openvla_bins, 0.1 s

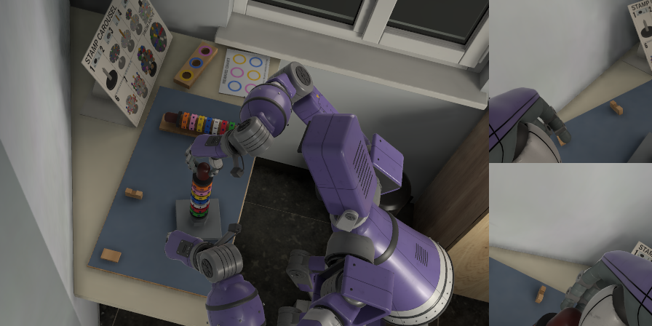R -102 16 1441, -11 53 84, -92 -38 12, 27, tips 15 27 124, 23 68 125, 6 69 125, -10 41 58. L -138 201 1389, 1 23 97, 93 35 -9, 38, tips 15 -11 124, 15 -83 125, 6 -44 74, -10 -40 66. Base. Camera 1539, 12 -53 -84

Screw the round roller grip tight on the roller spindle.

128 128 128 127 134 139 34 128 123 129 128 130 128 128 131 129 128 128 129 128 128 128 128 128 128 100 128 128 128 128 128 128 128 128 128 128 128 128 128 128 128
